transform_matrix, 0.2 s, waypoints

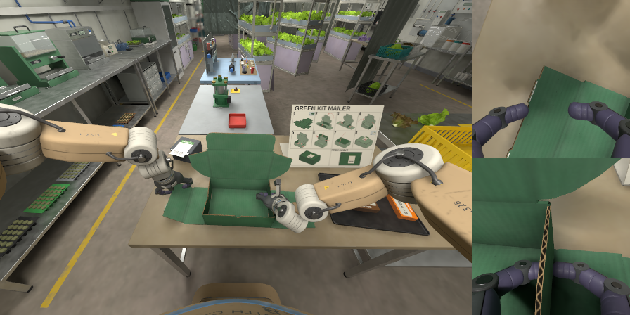R 481 -132 7, 75 10 -66, 5 -99 -9, 0, tips 0 -7 129, 0 8 130. L 471 239 51, 29 4 -96, 36 -93 7, 42, tips 0 26 130, 0 -33 133. Base. Head 0 44. Camera 102 3 595, 72 0 -70, 0 -100 0
right matrix: 0.662 0.052 0.748 0.481 -0.031 -0.995 0.096 -0.132 0.749 -0.087 -0.657 0.007; gripper: 0.000; thumb: 0.000 -0.007 0.129; index: 0.000 0.008 0.130
left matrix: 0.888 0.355 0.293 0.471 0.360 -0.932 0.039 0.239 0.287 0.070 -0.955 0.051; gripper: 0.042; thumb: 0.000 0.026 0.130; index: 0.000 -0.033 0.133
base: 0.000 0.000 0.000
head: 0.001 0.769

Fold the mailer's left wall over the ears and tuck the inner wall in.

right matrix: 0.637 0.059 0.769 0.479 -0.029 -0.995 0.100 -0.131 0.771 -0.086 -0.631 0.002; thumb: 0.000 0.003 0.122; index: 0.000 -0.011 0.118
left matrix: 0.870 0.395 0.296 0.470 0.352 -0.916 0.189 0.218 0.346 -0.061 -0.936 0.062; gripper: 0.027; thumb: 0.000 0.027 0.130; index: 0.000 -0.019 0.128
head: -0.002 0.768
